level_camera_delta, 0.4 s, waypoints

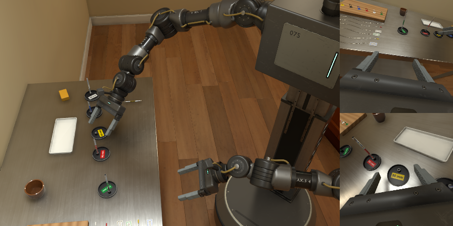R -293 1044 956, -50 64 -58, -76 0 65, 92. L 35 1001 652, -87 48 0, 1 0 100, 93. Camera 1961, 0 71 70, 100 1 0

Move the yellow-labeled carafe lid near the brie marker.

R496516495500500500500 L500500500500500500500
